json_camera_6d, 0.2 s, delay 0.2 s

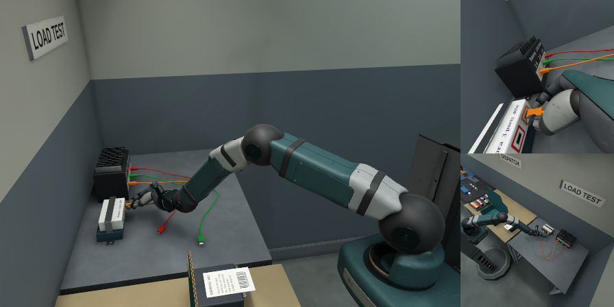R -336 171 1158, -91 40 9, -7 -37 93, 3, tips 13 35 123, 15 61 125, 6 45 63. Base. Camera 705, 0 -90 -43
{"arm": {"position": [-0.336, 0.171, 1.158], "rotation": [-0.410, -0.836, -0.365, -0.069, -0.370, 0.926], "gripper": 0.003, "thumb": [0.013, 0.035, 0.123], "index": [0.015, 0.061, 0.125], "middle": [0.006, 0.045, 0.063]}, "base": [0.000, 0.000, 0.000]}

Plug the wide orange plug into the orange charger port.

{"arm": {"position": [-0.340, 0.170, 1.156], "rotation": [-0.410, -0.836, -0.365, -0.069, -0.370, 0.926], "gripper": 0.000, "thumb": [0.019, 0.064, 0.110], "index": [0.022, 0.031, 0.111], "middle": [0.006, 0.045, 0.063]}, "base": [0.000, 0.000, 0.000]}
